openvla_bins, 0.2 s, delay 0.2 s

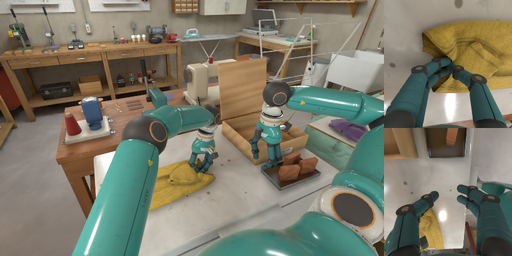R 230 106 673, 0 85 53, 40 48 -78, 35, tips 0 -27 145, 12 25 146, -12 25 147. L 28 160 787, -12 87 48, -90 11 -42, 0, tips 0 6 145, 12 -3 146, -12 -4 147. Base. Camera 1424, 0 -85 -53

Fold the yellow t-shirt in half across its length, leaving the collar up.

128 128 128 128 128 128 70 128 128 128 128 128 128 128 128 128 126 120 122 129 130 126 0 128 128 128 128 128 128 128 128 128 128 128 128
